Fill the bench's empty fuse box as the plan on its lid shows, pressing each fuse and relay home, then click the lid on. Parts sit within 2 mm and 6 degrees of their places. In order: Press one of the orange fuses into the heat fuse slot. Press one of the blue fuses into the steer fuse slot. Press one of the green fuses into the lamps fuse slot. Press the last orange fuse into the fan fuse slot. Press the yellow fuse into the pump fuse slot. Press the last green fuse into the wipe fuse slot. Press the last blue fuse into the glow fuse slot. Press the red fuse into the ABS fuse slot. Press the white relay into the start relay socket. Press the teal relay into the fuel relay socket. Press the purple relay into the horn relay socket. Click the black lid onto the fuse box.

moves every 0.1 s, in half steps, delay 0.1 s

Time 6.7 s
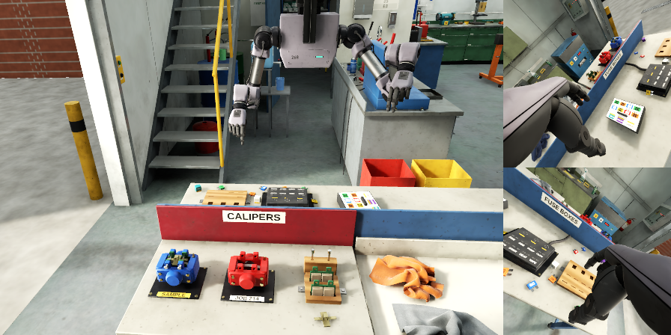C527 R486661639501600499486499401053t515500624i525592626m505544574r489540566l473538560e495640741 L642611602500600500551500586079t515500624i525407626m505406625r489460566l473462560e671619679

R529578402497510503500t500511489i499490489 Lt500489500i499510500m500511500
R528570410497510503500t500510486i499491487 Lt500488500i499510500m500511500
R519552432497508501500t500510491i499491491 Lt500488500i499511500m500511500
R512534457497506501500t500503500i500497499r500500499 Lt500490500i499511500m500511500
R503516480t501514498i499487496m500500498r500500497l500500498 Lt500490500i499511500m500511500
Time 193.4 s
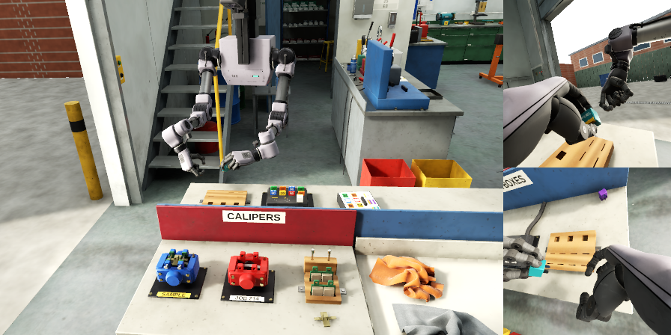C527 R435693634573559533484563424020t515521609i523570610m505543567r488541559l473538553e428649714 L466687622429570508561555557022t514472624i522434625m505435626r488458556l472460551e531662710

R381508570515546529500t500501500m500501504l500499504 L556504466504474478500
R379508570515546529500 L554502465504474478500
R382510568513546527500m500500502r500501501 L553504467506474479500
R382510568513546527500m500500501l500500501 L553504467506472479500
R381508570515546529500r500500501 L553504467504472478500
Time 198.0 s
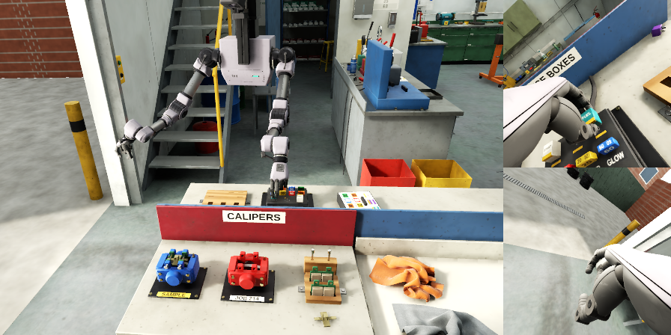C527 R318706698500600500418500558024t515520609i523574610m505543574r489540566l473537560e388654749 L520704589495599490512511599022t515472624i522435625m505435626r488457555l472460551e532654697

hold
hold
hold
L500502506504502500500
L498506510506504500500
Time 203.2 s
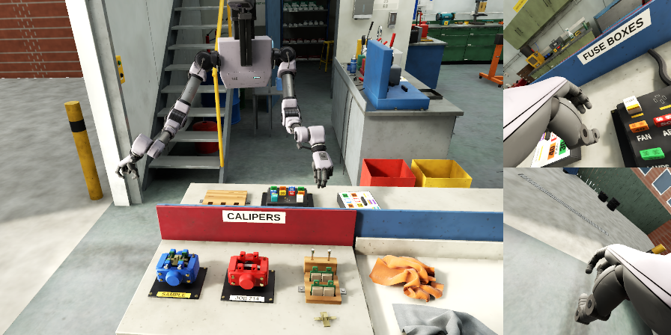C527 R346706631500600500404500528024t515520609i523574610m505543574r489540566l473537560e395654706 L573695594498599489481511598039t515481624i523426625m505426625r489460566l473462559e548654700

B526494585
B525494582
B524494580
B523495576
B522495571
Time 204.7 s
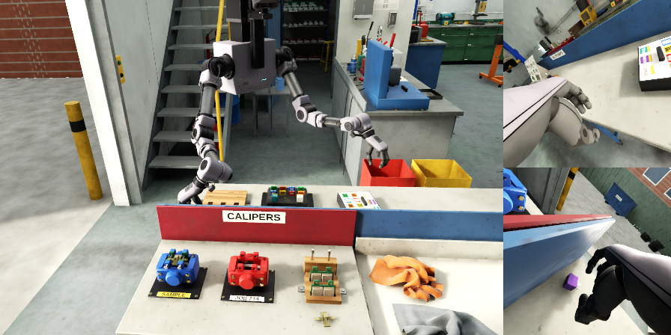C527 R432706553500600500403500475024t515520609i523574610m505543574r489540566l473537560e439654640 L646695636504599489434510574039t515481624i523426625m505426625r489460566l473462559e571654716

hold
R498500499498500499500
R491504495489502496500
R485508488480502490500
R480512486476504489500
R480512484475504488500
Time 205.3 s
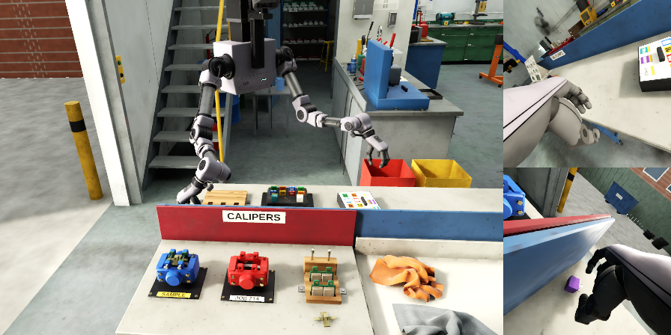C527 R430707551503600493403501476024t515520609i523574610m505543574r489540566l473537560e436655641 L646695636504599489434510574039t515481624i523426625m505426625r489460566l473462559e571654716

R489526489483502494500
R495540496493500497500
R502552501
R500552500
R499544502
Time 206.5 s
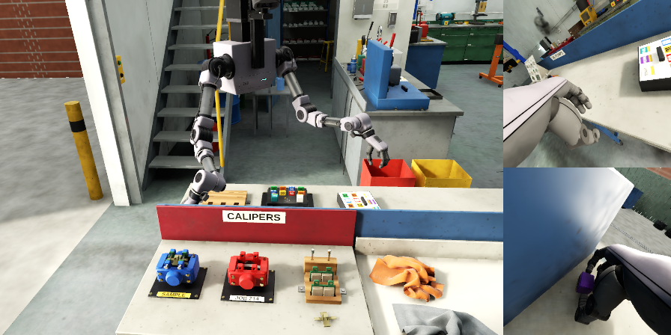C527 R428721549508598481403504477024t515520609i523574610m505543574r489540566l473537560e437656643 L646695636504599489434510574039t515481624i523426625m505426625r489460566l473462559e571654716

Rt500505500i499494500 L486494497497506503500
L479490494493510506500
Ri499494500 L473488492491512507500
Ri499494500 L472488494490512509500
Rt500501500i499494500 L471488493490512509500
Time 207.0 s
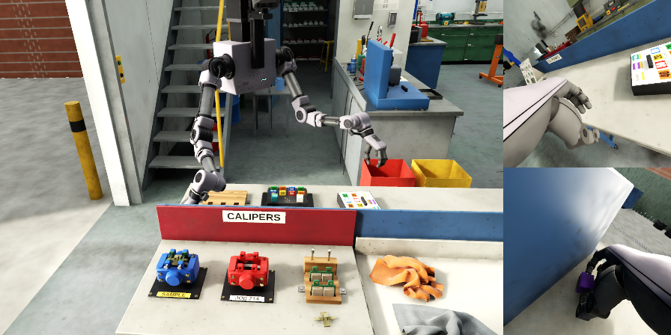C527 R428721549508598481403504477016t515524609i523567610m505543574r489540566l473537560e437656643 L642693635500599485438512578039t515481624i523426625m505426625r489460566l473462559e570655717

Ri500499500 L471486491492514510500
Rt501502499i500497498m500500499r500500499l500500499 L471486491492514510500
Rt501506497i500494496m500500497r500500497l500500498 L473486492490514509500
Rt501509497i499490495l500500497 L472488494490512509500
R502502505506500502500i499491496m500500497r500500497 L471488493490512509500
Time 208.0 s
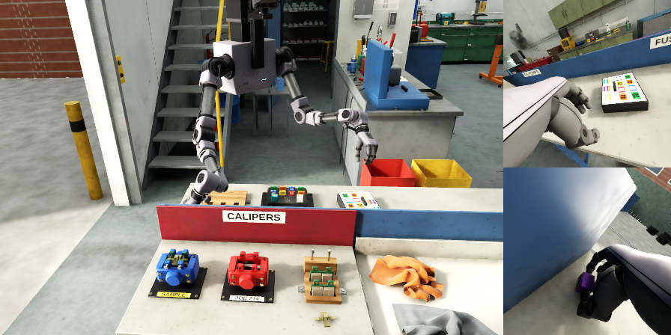C527 R429721551503600492403501478012t515526608i522563610m505544568r489540560l473537555e441655641 L626686630480594471455517588039t515481624i523426625m505426625r489460566l473462559e569658722

R502484507509500504500i499489495m500500497r500501498l500501498 L471488491490514509500
R502468505 L471488491490512509500
R514456508503496497500m500501497r500501498l500501498 L471488491490512509500
R534458513505488491500 L471488491490514509500
R571462527511478483500 L471488491490514509500
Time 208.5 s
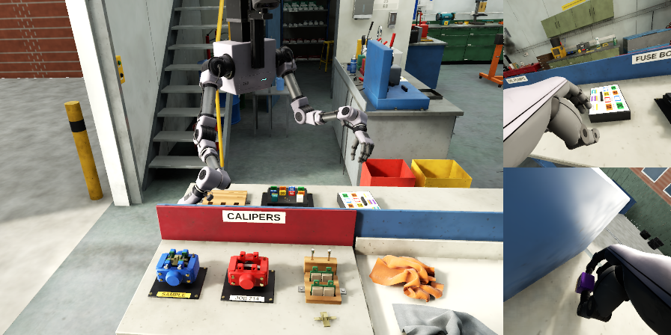C527 R430716554501600500403501477012t515526608i522563610m505544564r488541557l473538552e440655640 L618683628469589466464522591039t515481624i523426625m505426625r489460566l473462559e569659723

R598468540516468476500r500501499l500501499 L471486491491512507500
R617470547517464472500 L471486491491512507500
R621470548518462470500 L471488491490514509500
R623472549518462468500 L473488492492514510500
R621472546518462468500 L473488492492512510500
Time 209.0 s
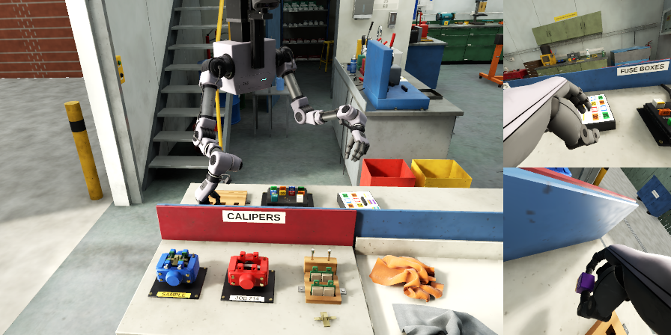C527 R455707564518597515414523454013t515526608i522563610m505545563r488543555l472539551e440659647 L610679625459583463473528592039t515481624i523426625m505426625r489460566l473462559e570659723

R622472544516462470500 L472488489490512509500
R624472545516462470500 L472488489490514509500
R625472548518460468500 L472486489490514509500
R622472544518462468500 L471488491491512507500
R624470545518462468500 L469490490490512509500
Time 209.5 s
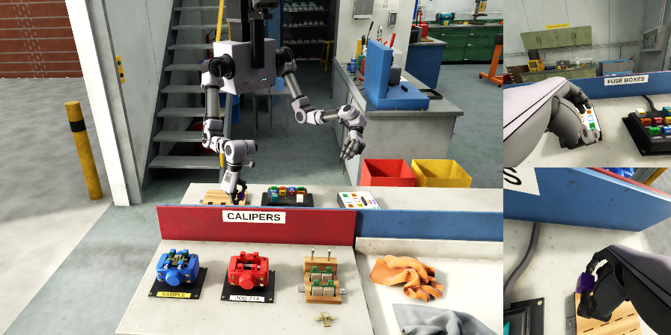C527 R486700578534586538444551435013t515526608i522563610m505545563r488543555l472539551e450662650 L603676623448577462482533593039t515481624i523426625m505426625r489460566l473462559e570658722

R623472547518462470500 L469488490490514509500
R627472548518460470500 L472486489490514509500
R628472547518462470500 L471486491490514509500
R622472544518464470500 L471490491490512509500
R621472546518462470500 L472488489490512509500
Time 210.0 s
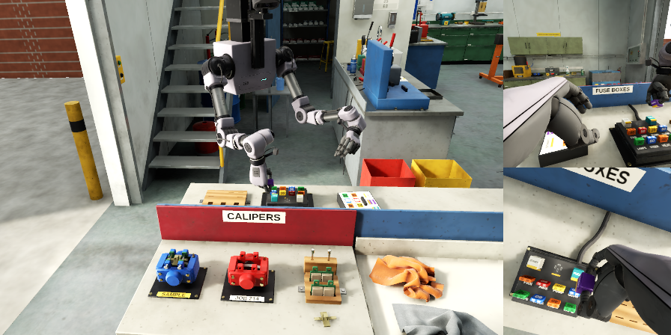C527 R519692591537569562483571431013t515526608i522563610m505545563r488543555l472539551e469660650 L595672620438569463490540591039t515481624i523426625m505426625r489460566l473462559e571657721

R623474547516462470500 L472488489490514509500
R626472546516462470500 L472486489491514507500
R626472546516464470500 L473488492491512507500
R623472547517464472500 L472492489493510508500
R614476543514468473500 L470502489495508507500
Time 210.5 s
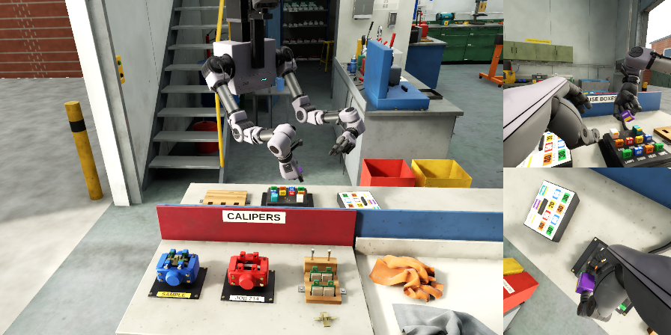C527 R550684604527549583525579445013t515526608i522563610m505545563r488543555l472539551e489651648 L587669618430561464497547588039t515481624i523426625m505426625r489460566l473462559e571656718

R603478539513470477500 L465514485496506505500
R571486527508480484500 L460524482
R539492515504490491500 L460528482
R513498505501496496500 L466524487
R504500501 L479518492
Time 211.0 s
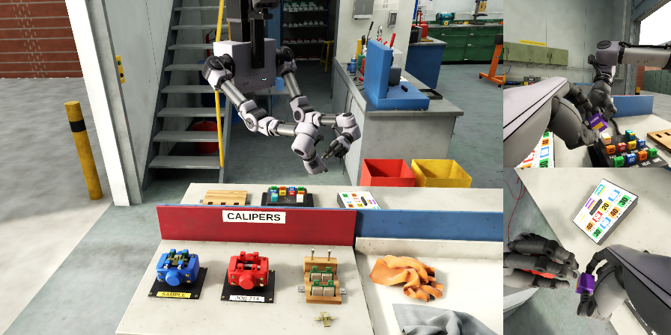C527 R572679613515537592549578461013t515526608i522563610m505545563r488543555l472539551e503636644 L578672614426558466499550587039t515481624i523426625m505426625r489460566l473462559e566655715

L493508495
R500500500500502500500
hold
hold
L497502501495494502500i500501500m500501500
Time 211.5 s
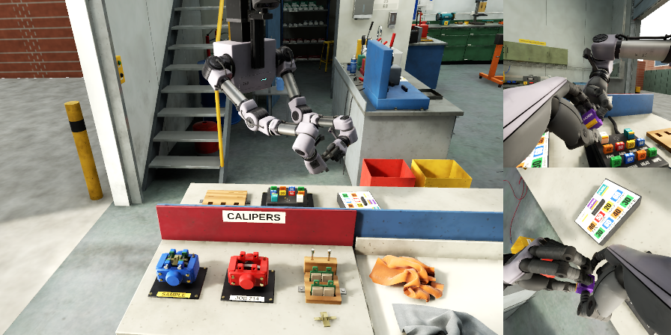C527 R572678613515536592550578462013t515526608i522563610m505545563r488543555l472539551e503636644 L575675613426558466499550587039t515481624i523426625m505426625r489460566l473462559e564656714

L495506502492488505500t500496500i500504500m500504500
L495506502493490506500m500504500
L497502501i500504500m500504500
Lt500497500i500504500m500504500
Li500504500m500504500
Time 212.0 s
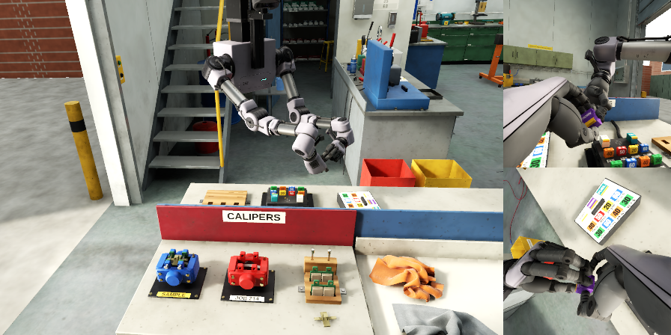C527 R572679613515536592550578462013t515526608i522563610m505545563r488543555l472539551e503636644 L574675613427554459493553584032t515477624i523430625m505430625r489460566l473462559e562658717

Lt500497500i500504500m500504500
Lt500498501i500502500m500500501
Lt500497501i500499500m500499500
Lt500497500i500503500m500503499
Lt501486496i499509498m500509497r500500498l500500498 B500500499
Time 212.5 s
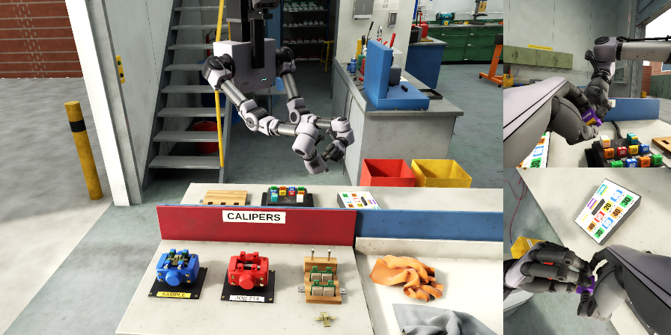C527 R572679613515536592550578461013t515526608i522563610m505545563r488543555l472539551e503636644 L574675613427554459493553584027t516474625i522433625m505433626r489460566l473462559e562658717

Lt502477492i499514496m500513495r500500497 B500500494
Lt502475490i499515495m500513494l500500497 B500500485
Lt502473490i499516495m500515494r500500497 B500500474
Lr500500497l500500498 B500500463
Lm500514495l500500498 B500500452
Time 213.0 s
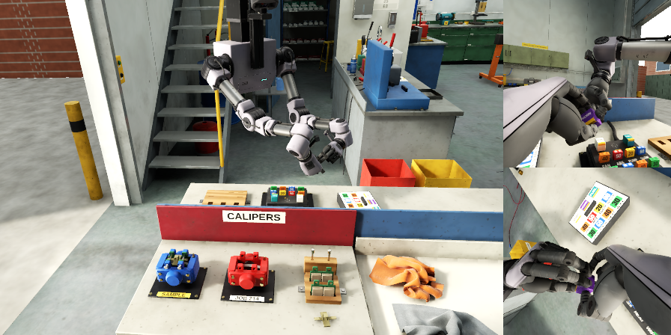C527 R566678609520536591548578459013t515526608i522563610m505545563r488543555l472539551e500636643 L568675608424554463497553585022t515472624i522435625m505435625r489460562l473462556e561658714

Lr500500497l500500498 B500500443
B500500434
Lr500499497l500499498 B500500428
B500500424
B499499418
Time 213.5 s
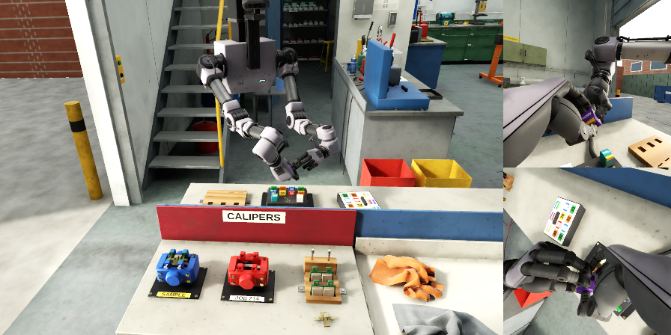C527 R537679595540536584537578449013t515526608i522563610m505545563r488543555l472539551e481636643 L538675594418554481516553583022t515472624i522435625m505435625r488459558l473462553e556658700

Lt503473490r500499499l500499498 B499499417
B500500415
B500500417
L503500499r500499499l500499499 B500500420
B500500424
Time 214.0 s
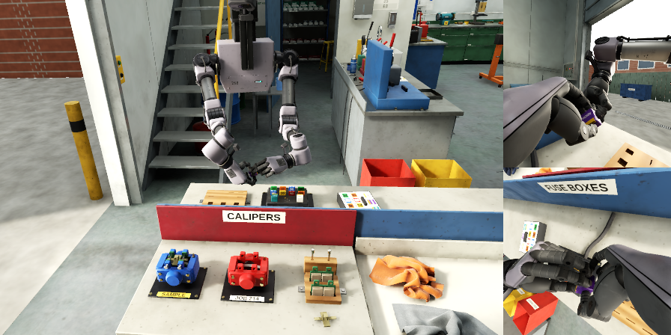C527 R493678588563536569521578440013t515526608i522563610m505545563r488543555l472539551e454636650 L495675586416554506540553575022t515472624i522435625m505435625r488458557l472461551e542658682

B500500428
B500500436
B500500445
B500500452
B500500463
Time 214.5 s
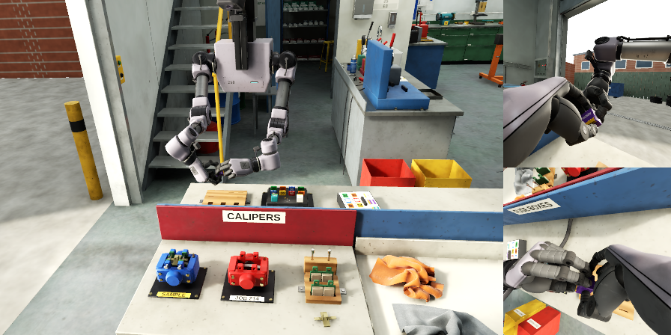C527 R459679591577536552506578437013t515526608i522563610m505545563r488543555l472539551e435636661 L460675589420554525556553563022t515472624i522435625m505435625r488457556l472460550e528658670

Rt503509497i499488494l500501500 B500500475
B500500485
hold
hold
hold
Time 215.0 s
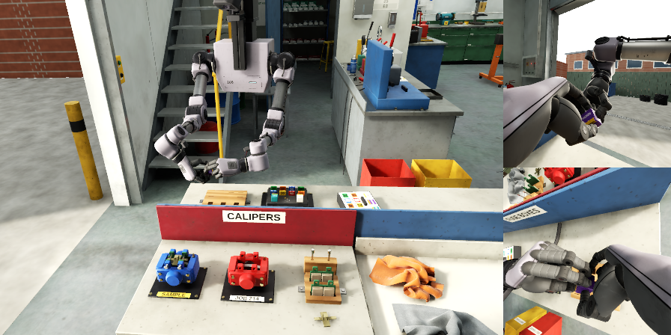C527 R450679593580536547502578437013t516526608i522563610m505545563r488543555l472540551e429636666 L450675591422554531560553560022t515472624i522435625m505435625r488457556l472460550e523658667

R503498499t501505499i499493497 L503498499 B500500499
R501496496t500501500i500499500 L505496498
R494494493t500499500i500501500 L513490494
R480490490 L523486491
R460492498493496506500t500499499i500501499 L540486492500494494500
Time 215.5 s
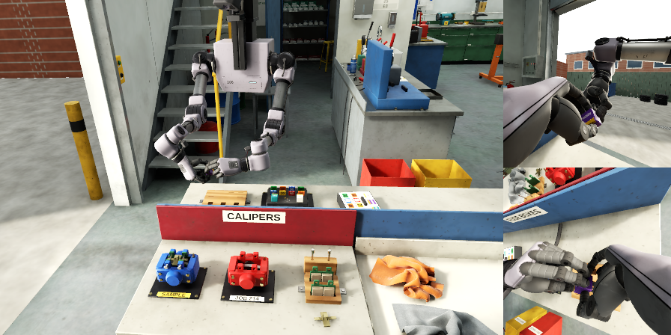C527 R449678592580536547502578437015t516525609i522565611m505545563r488543555l472540551e429635665 L452674590422554531560553560022t515472624i522435625m505435625r488457556l472460550e523658667

R445494509485492511500t500498499 L558494494501488487500
R437502530478486519500t500496500i501506500m500499504r500499504l500499503 L584508500501476475500
R427506545471480525500t500493501i501508500m500498507r500499505l500499504 L608522503502466462500
R425508551468478528500t500496501m500499509r500499506l500499504 L617528506501460458500
R420508553465478530500t500499500r500499505l500499504 L624530506500458455500
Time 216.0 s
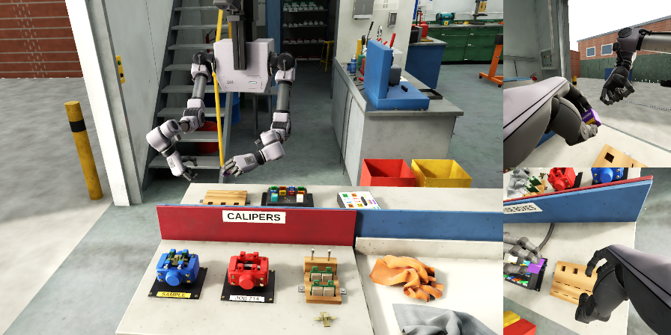C527 R433678598568556547499565424023t516519609i523571610m505543568r488542560l472539554e425641670 L473676589430570517557540571022t515472624i522435625m505435625r488457556l472460550e532664674

R424508553466478528500m500501504r500499505l500499504 L621530503500458455500
R424508553468478528500r500499504l500499504 L623530502501458453500
R424508553468478528500m500500502 L623532502501456453500
R422508554468478528500m500500501 L621532503501456453500
R422510554468478528500 L619534502501458453500
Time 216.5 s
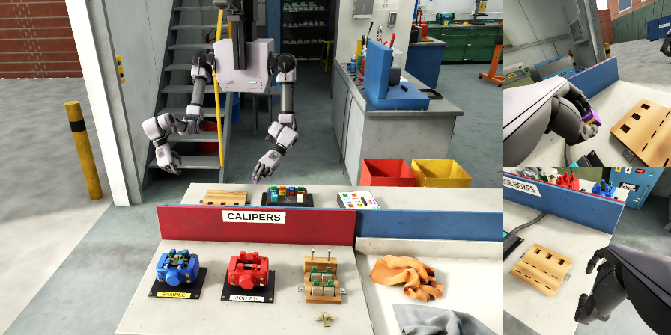C527 R412681611542583536502539408024t516520608i523573610m505543574r489540566l473538559e420655686 L505684589460592496538521590022t515472624i522435625m505435625r488457556l472460550e541669688

R424510553468478528500 L617534502501460453500
R424510554466478528500 L605534499501464458500t504473490
R426512555466478528500 L583534502500470466500
R424512554468478528500 L551540500500480477500
R432510549471480525500 L525546501501490487500
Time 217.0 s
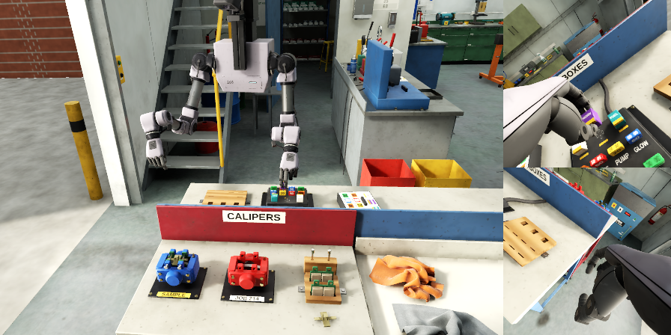C527 R391684624513598514514512402024t516520608i523573610m505543574r489540566l473538560e407664708 L532693590495599490514511598022t516472624i522435625m505436625r488457556l472460550e544671695

R448508536478486519500 L509540499
R467506524485492511500 L502526501
R486502510 L501512498
R495500502497498501500
hold
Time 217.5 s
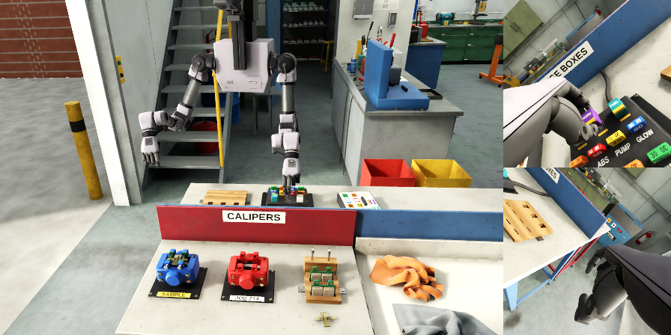C527 R381685630500600500522500403024t516520608i523573610m505543574r489540566l473538560e395663727 L534700590498599490512510599022t516472624i522435625m505436625r488457556l472460550e544671697

L500498500
L500500500501500498500
L498510495501500496500
L495520490500498496500
L497522490
L500518494501500498500
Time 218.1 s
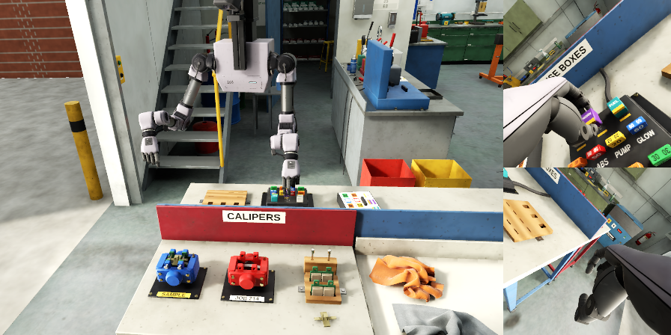C527 R381685630500600500523500403024t516520608i523573610m505543574r489540566l473538560e395663727 L534702588500600490512510599022t516472624i522435625m505436625r488457556l472460550e542671696

L504518495
L503518497
L502512501
hold
L499506502500500500500
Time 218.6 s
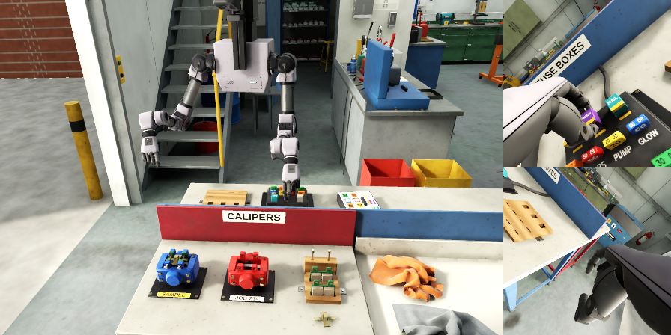C527 R381685630500600500523500403024t516520608i523573610m505543574r489540566l473538560e395663727 L534706587501600490512509599022t516473624i522435625m505436625r488457556l472460550e542671696

hold
L499508502t504467487i499518494m500515494
L500512504t506454475i498526489m500523489l500500501
L500516506t507452473i498527488m500524488
L500524511t507451472i498529488m500525488
L499532513i498529487m500526487
L501536515
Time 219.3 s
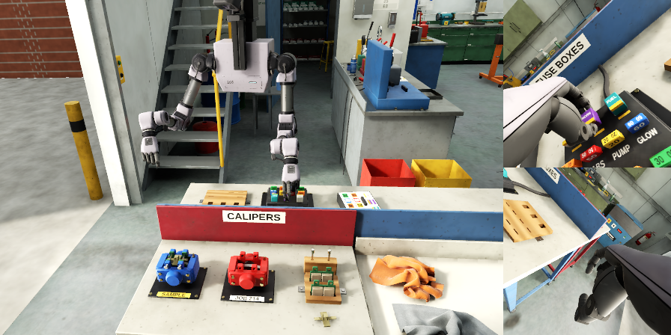C527 R381685630500600500523500403024t516520608i523573610m505543574r489540566l473538560e395663727 L534706588501599489512510599021t515471624i522435625m505436625r488457556l472460551e542671697

L500540517i498529488m500527486l500500499
L500540517
hold
L500532517
hold
Lt505462482i498523491m500522490
L500522511503500499500t501486496i499508498m500508497
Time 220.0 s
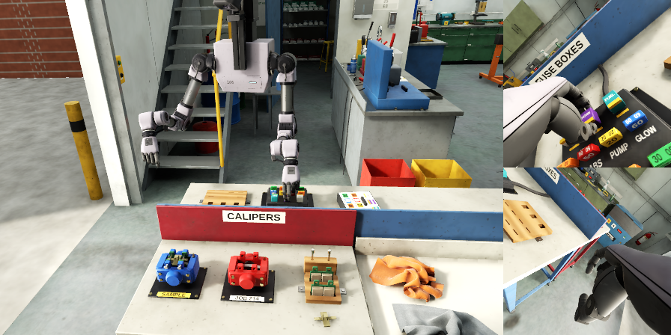C527 R381685629500600500523500403024t516520608i523573610m505543574r489540566l473538560e395663727 L534708588501599488512512599021t515471623i522435626m505435625r488457556l472460550e542672698

L500510506t500501500i500499500m500501500
L499504502m500499500
L500498500500500500500t500501500
L500480500i500500499
L502462501t500502500i500498500m500498500
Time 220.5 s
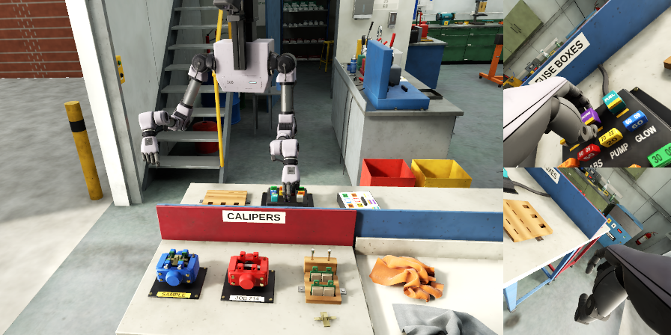C527 R381685630500600500523500403024t516520608i523573610m505543574r489540566l473538560e394663727 L534708588502599488512511599026t515473624i522432626m505432626r488457556l472460550e542672697

L504450500500498500500t500506500i501495500m500495499r500501503l500501503
L513450499500492500500t500507500m500494499r500502506l500501504
R500502500 L541466492501474503500t500504501i500497500m500497500r500503507l500501504
L574486485503454503500t500501501r500501506l500501505
L598496484503442503500i500501499m500501500r500500504l500501504
